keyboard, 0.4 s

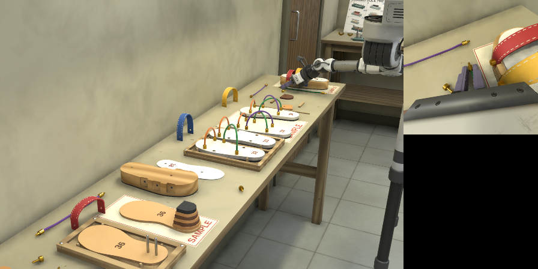R 411 644 2263, -67 57 47, 58 0 82, 12. Base. Camera 659, 0 37 93, 100 0 0

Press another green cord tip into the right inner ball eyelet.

> r2 x11
